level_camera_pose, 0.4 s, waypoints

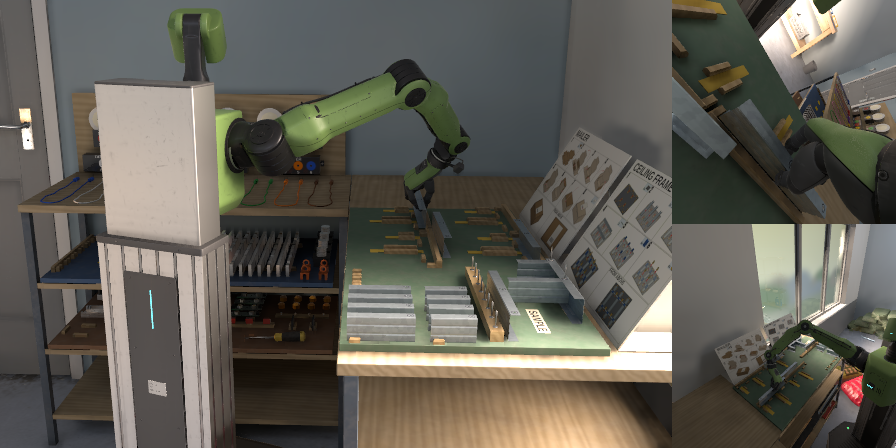R 237 513 1962, 18 89 43, -98 18 5, 0, tips 14 40 124, 24 52 124, 3 50 124, -10 43 56. Base. Camera 579, 0 28 96, 100 0 0
R559628740518589543402518505000t500500500i500500500m500500500r500500500 B500500500

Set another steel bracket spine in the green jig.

R560632740520588543402520505000t501526488i497490495m502489494
